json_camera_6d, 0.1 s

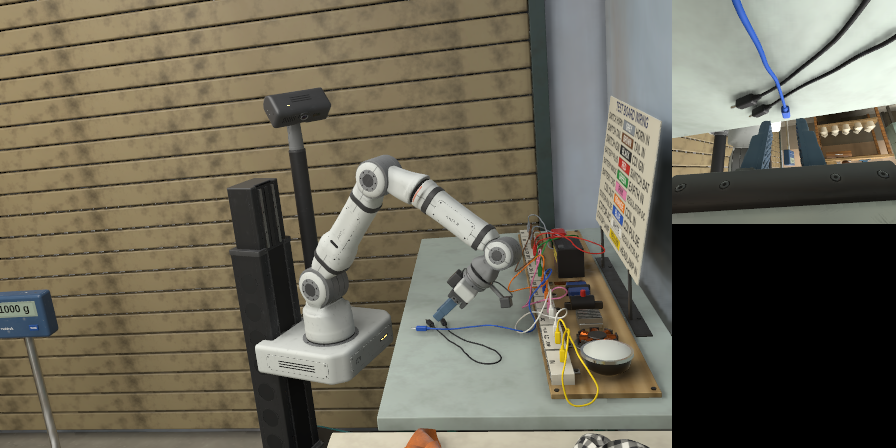R 257 218 1709, -56 67 48, -41 28 -87, 26. Base. Camera 1534, -12 -96 -25
{"arm": {"position": [0.257, 0.218, 1.709], "rotation": [0.719, 0.685, -0.118, -0.409, 0.280, -0.868], "gripper": 0.026}, "base": [0.000, 0.000, 0.000]}

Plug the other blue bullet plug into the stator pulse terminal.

{"arm": {"position": [0.250, 0.221, 1.712], "rotation": [0.722, 0.681, -0.122, -0.406, 0.274, -0.872], "gripper": 0.021}, "base": [0.000, 0.000, 0.000]}
